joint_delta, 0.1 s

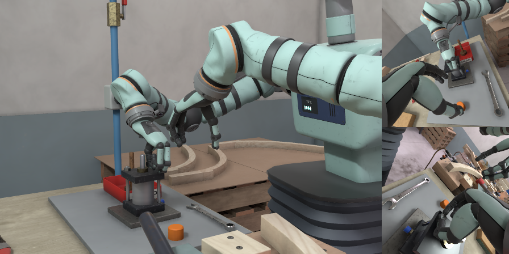R joints 67 25 -35 81 119 -108 -16, 501 -2 110, 0 0 -100, -28 96 0, 5, tips 14 24 90, 15 48 92, 6 36 62. L joints 67 69 -42 116 117 -76 37, 456 131 200, -19 -17 -97, -66 75 0, 60, tips 12 -3 104, 20 -76 105, 5 -75 105. Torso joints 222. Base. Camera 705 865 346, -30 -94 -15, -95 31 0

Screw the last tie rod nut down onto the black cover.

R485513501539450542560497t501503499i501497498m500500499 L501500500500500500501500t500500500i500500500m500500500 B500500500
